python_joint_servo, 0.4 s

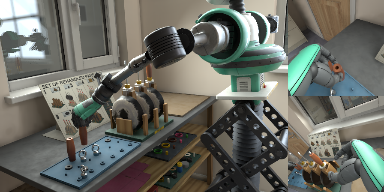R joints 76 105 -70 137 132 -25 31, 389 -182 383, 1 88 -47, 100 -2 0, 21, tips 14 22 125, 15 72 126, 6 43 74, -10 40 66, -22 39 59. L joints 98 85 -118 107 34 -51 122, 503 469 132, 38 -19 -91, -45 -89 0, 11, tips 15 -29 124, 15 -64 125, 7 -45 63, -10 -42 57, -22 -41 51. Torso joints 288. Base. Camera -275 1145 490, 55 -80 -25, -83 -56 -6
right.servo_j([1.328, 1.836, -1.230, 2.389, 2.296, -0.440, 0.548])
right.gripper.move(0.021)
right.move_thumb(0.014, 0.022, 0.125)
right.move_index(0.015, 0.072, 0.126)
right.move_middle(0.006, 0.043, 0.074)
right.move_ring(-0.010, 0.040, 0.066)
right.move_little(-0.022, 0.039, 0.059)
left.servo_j([1.707, 1.486, -2.058, 1.870, 0.590, -0.891, 2.129])
left.gripper.move(0.011)
left.move_thumb(0.015, -0.029, 0.124)
left.move_index(0.015, -0.064, 0.125)
left.move_middle(0.007, -0.045, 0.063)
left.move_ring(-0.010, -0.042, 0.057)
left.move_little(-0.022, -0.041, 0.051)
torso.move(0.288)
base.move(0.000, 0.000, 0.000)

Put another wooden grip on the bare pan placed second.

right.servo_j([1.328, 1.836, -1.229, 2.389, 2.294, -0.440, 0.550])
right.move_little(-0.021, 0.040, 0.059)
left.servo_j([1.801, 1.516, -1.908, 2.082, 0.725, -1.172, 2.046])
left.gripper.move(0.000)
left.move_thumb(0.016, -0.047, 0.118)
left.move_index(0.018, -0.046, 0.119)
left.move_middle(0.007, -0.045, 0.062)
left.move_ring(-0.010, -0.042, 0.056)
left.move_little(-0.022, -0.042, 0.051)
